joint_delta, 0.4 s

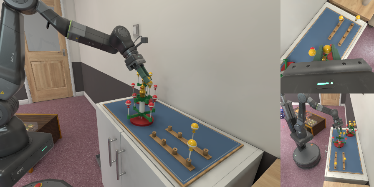R joints -31 28 80 -35 50 62, 645 178 234, 59 -16 -79, -23 -97 2, 26. Torso joints 351. Base. Camera 679 -455 378, -10 94 -32, 99 11 2

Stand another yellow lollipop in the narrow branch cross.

R504506504508490499497 B500500500
